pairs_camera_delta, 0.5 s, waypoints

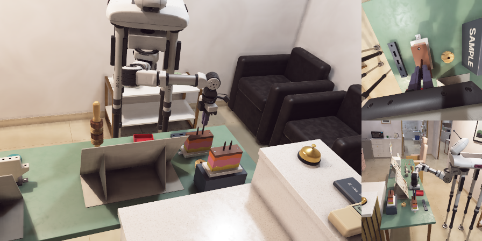R 115 8 1632, -12 83 55, 35 55 -76, 7. Base. Camera 1061, 12 -83 -55

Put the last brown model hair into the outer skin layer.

position x=-1 y=+4 z=+3 rotation rx=+0.0 ry=+0.0 rz=-0.1 grip=-7 | base forward=+0 left=+0 turn_left=+0.0
